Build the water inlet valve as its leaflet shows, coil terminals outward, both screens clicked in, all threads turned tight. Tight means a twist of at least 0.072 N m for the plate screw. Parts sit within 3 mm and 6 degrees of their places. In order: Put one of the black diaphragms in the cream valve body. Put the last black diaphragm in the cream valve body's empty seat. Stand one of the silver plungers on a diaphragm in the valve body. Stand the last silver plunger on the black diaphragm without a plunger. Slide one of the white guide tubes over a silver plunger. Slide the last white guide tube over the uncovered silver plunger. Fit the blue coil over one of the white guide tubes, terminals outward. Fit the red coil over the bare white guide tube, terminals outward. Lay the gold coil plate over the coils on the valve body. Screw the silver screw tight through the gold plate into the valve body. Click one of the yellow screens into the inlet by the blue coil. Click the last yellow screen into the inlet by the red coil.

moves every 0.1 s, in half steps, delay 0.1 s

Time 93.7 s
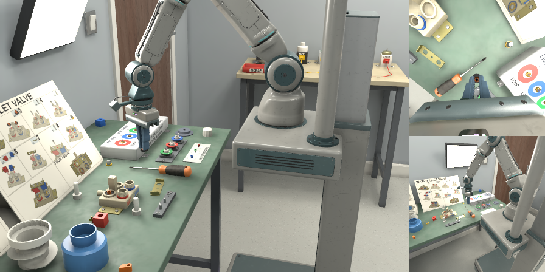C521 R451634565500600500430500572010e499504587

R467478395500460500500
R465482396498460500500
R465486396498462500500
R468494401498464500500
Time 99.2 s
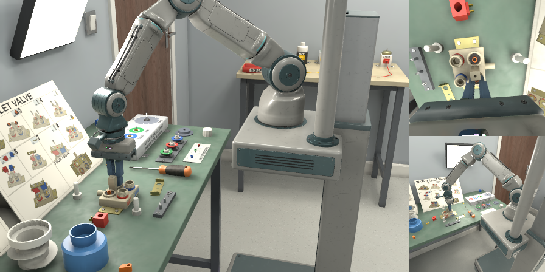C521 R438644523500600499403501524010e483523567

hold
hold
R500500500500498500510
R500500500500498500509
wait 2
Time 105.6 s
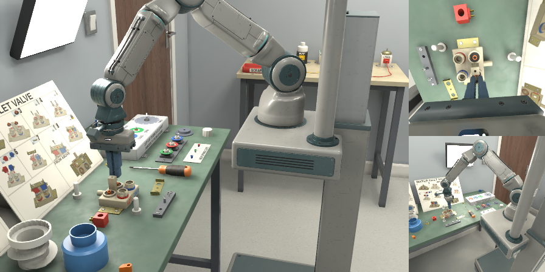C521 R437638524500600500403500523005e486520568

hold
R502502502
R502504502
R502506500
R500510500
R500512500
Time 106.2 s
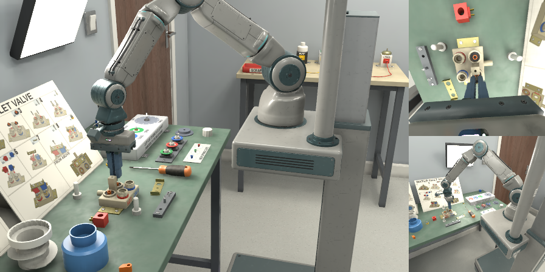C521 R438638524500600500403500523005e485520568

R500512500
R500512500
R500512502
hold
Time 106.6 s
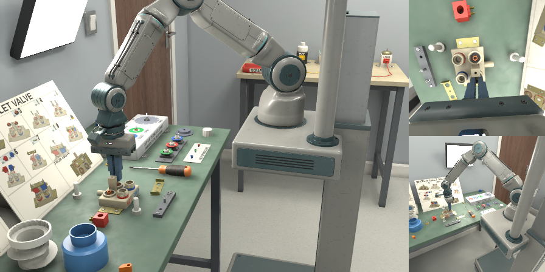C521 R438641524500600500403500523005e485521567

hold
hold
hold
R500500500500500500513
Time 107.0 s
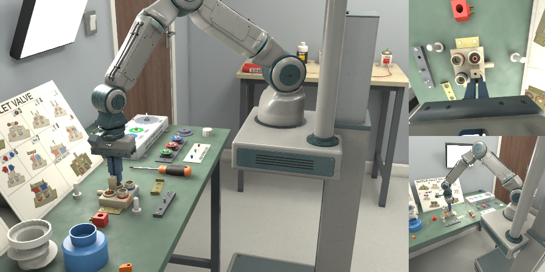C521 R438641524500600500403500523005e484522567

hold
hold
hold
hold
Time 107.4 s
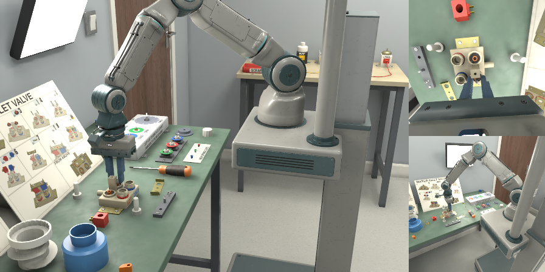C521 R438642524500600500403500523018e484522567

hold
hold
R500480500
R500460500500502500500
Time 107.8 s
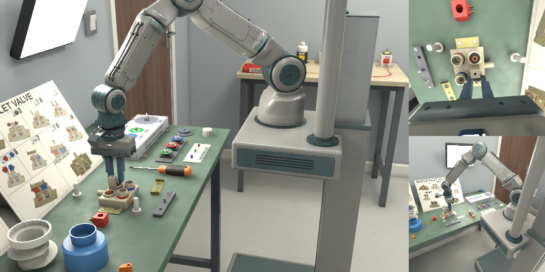C521 R438642524500600500403500523018e484522567

R502452500500512500500
R506462499500524500500
R511472494500538500500
R519480491500550500500
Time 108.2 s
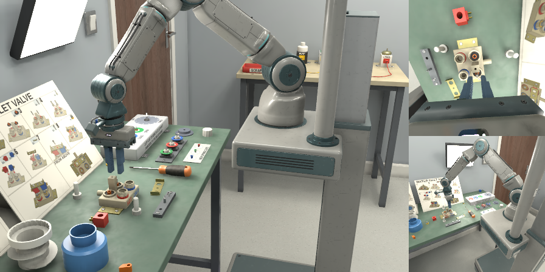C521 R438634524500600500405500531018e488517568

R531486488500560500500
R540492484500568500506
R546496482500574500500
R550502479500580500500
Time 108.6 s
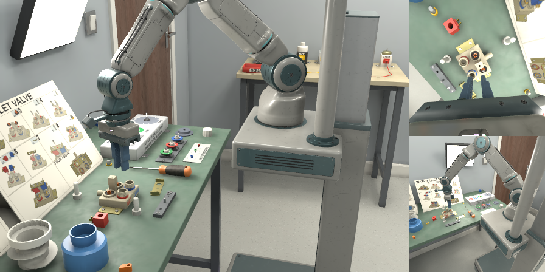C521 R443631521500600500424500565020e493512563

R552506479502584500500
R552508479500586500500
R552512481500586500500
R550514481500588500500
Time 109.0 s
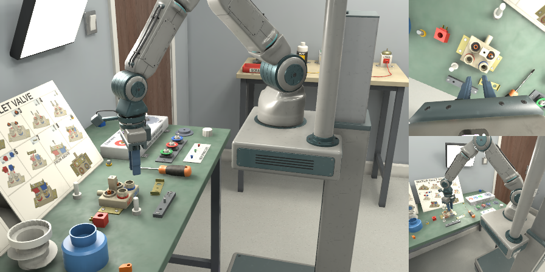C521 R453631517500600501472499596024e501508555

R548516479500588498500
R546516482500586498500
R540516484500582500500
R537516487502580500500
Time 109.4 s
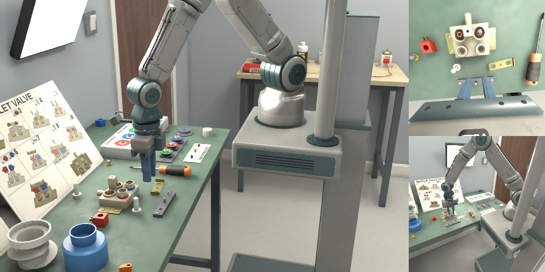C521 R463635513500600500531500595024e507507547

R532516485500574500500
R527518490500570500500
R521516493500562500500
R515516494500554500500
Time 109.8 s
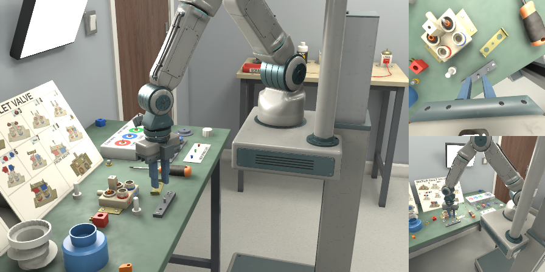C521 R469638510500600500575500566024e513508540

R509516495500538500500
R504516499500522500500
R502510500500510500500
hold
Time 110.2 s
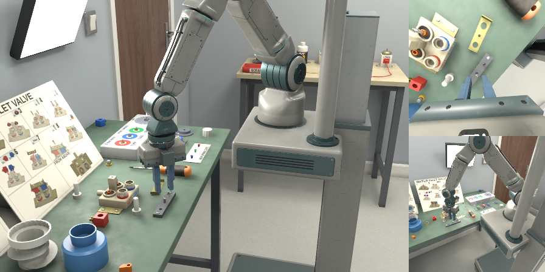C521 R472641509500600500591500542024e514509535

hold
hold
hold
R500510500500500500491
R500522500
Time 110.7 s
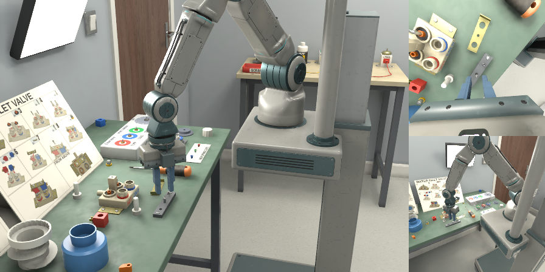C521 R472642509500600500591500541024e514510535

R500530500
R498528498
R500522500
R500516500
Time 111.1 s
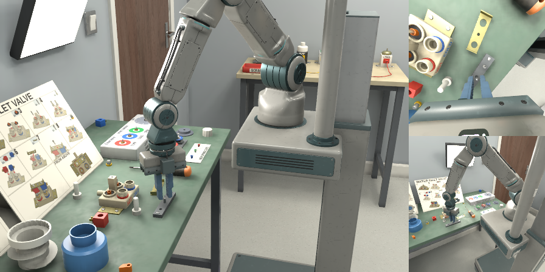C521 R472647509500600500591500541015e512513533

hold
hold
R500500500
R500500500500500500485
hold
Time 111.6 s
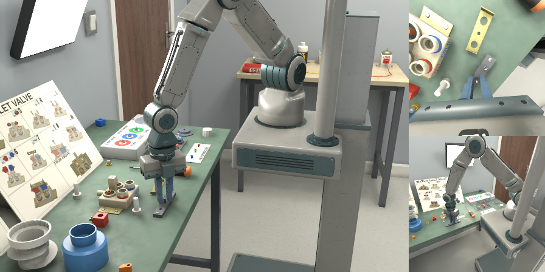C521 R472649509500600500591500541015e511514532

hold
hold
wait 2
R498482502500502500500
R490462501500508500500
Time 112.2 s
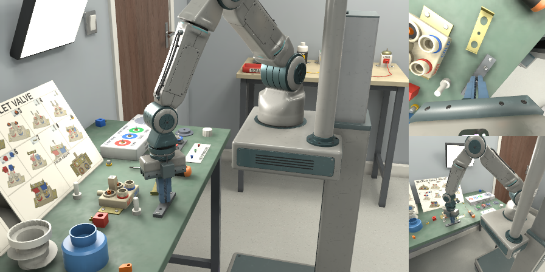C521 R472649509500600500591500541005e511514532

R466442503500520500500
R438434505500530500500
R414436506500538500500
R400440506500544500500
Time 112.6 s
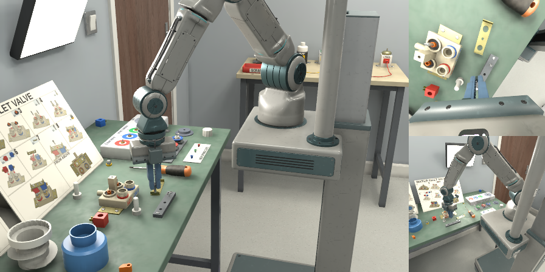C521 R463637510500600500596500526005e513510535

R396452506500548500500e469518506
R396464504500548500500
R410484506500544500500
R428502504500538500500
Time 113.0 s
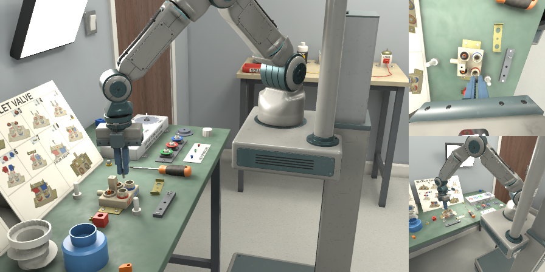C521 R443628511500600500600500494005e508513537

R456528502500526500500
R478546501500516502500
R494546501
R500532500
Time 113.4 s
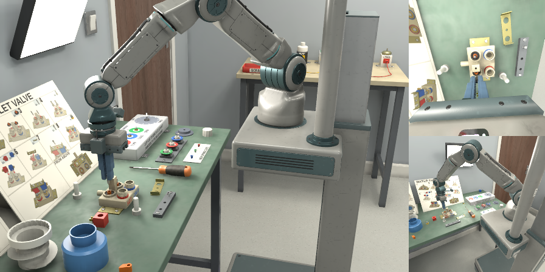C521 R435634511500600500597500477005e501521534

R500514500
R500506502
hold
hold
hold
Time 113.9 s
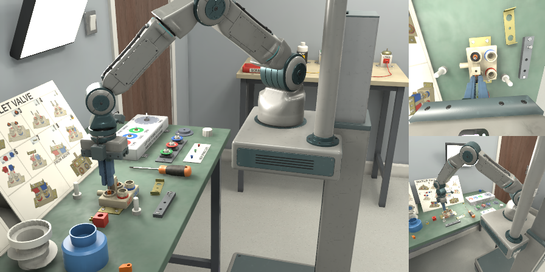C521 R435637512500600500597500477005e500523533

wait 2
R500502500
R500504500
R500508502
R500510502
R500512502
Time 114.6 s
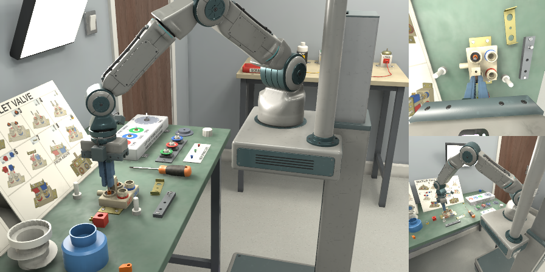C521 R435638512500600500597500477005e500523533

R500512500
R500510500
R500508500
hold
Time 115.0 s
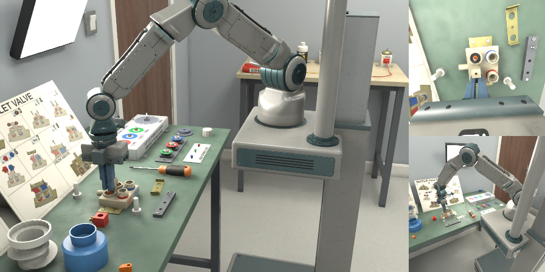C521 R435641512500600500597500477005e499525533

hold
R500500500500500500513
hold
hold
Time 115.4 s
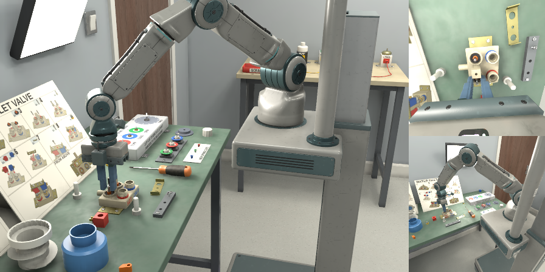C521 R435641512500600500597500477018e499525533

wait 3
R500480502
R500462502
R494450503
R483454506
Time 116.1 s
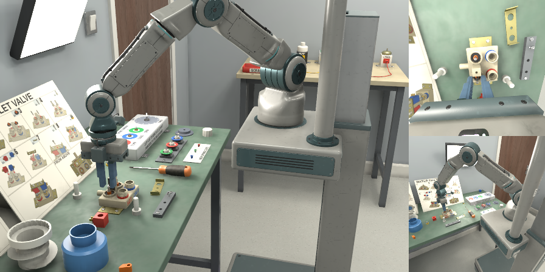C521 R434638512500600500597500477018e500523533

R456466516
R429480526
R416500532500502498500
R413512530498502498505
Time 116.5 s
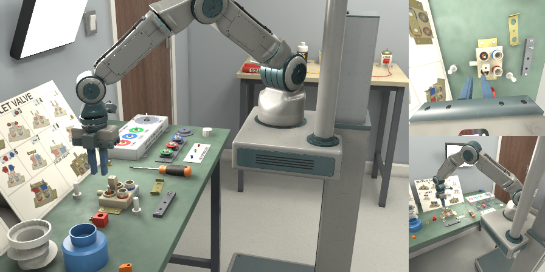C521 R427630515500600500597500477018e498523536

R429520526
R444522520
R467522511
R484520504
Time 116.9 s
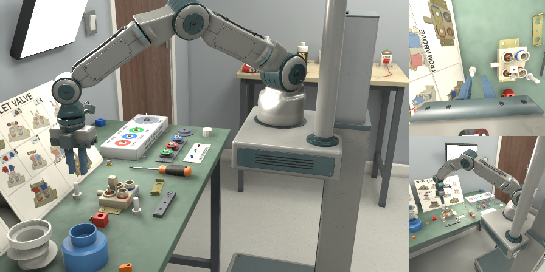C521 R412634520501600500597499477023e488534540

R496512503
hold
hold
hold
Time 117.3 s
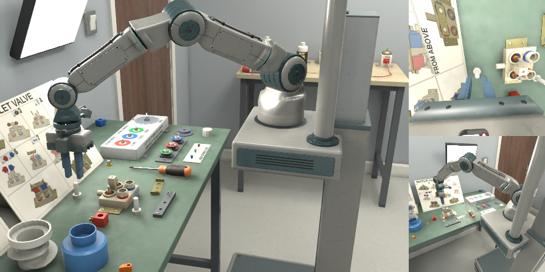C521 R410636521501600499597499477023e486536540

hold
R500512498
R502524498
R502534498
R500532500
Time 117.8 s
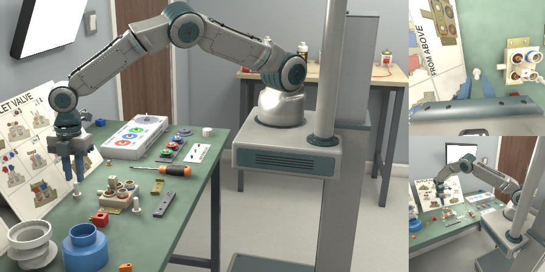C521 R410640520501600500597499477023e485538540

R500532502
R500528500
R500522500
R500514500
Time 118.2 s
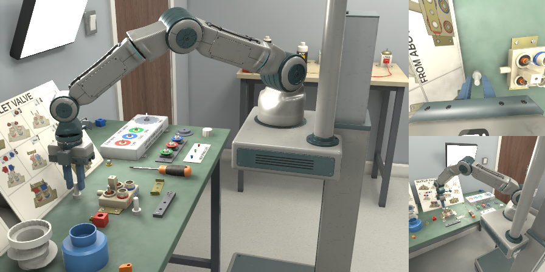C521 R410646520501600499597499477023e484541539

hold
hold
R502500500500500500477
hold
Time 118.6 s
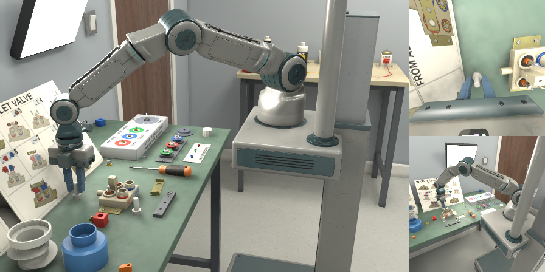C521 R410647520501600499597499477023e483542539

hold
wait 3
R500482500
R502464500
R515446494
